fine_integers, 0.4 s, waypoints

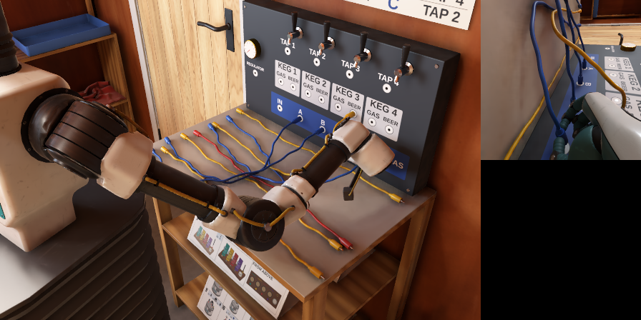R 662 -415 60, 74 -19 -64, 25 97 0, 3, tips 18 33 107, 19 58 108, 6 46 62, -10 43 55, -22 42 51. Base. Camera -286 -721 754, 65 49 -58, 58 -81 -4
66217,-41513,6045,2901,22509,-1341,334,1789,3338,10670,1907,5769,10843,638,4574,6181,-1035,4332,5546,-2185,4158,5073,0,0,0

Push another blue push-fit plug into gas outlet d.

66405,-41650,5903,2735,22926,-1242,0,1891,4537,9970,2113,4573,10146,638,4473,6283,-1072,4287,5562,-2108,4074,5159,-5,2,-2
